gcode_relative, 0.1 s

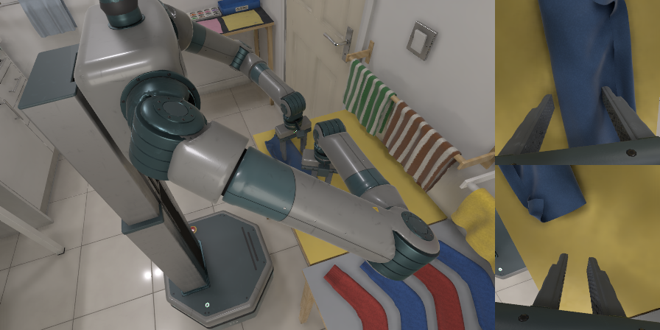R 452 -130 850, 0 0 -100, 86 -51 0, 30. L 462 105 778, 5 1 -100, -100 -5 -5, 73. Base. Camera 132 -585 1641, 12 63 -77, 95 -30 -9

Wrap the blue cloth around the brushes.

T2 G91 G1 X0.9 Y0.0 Z-0.9 A0.0 B0.0 C0.0 S69.7
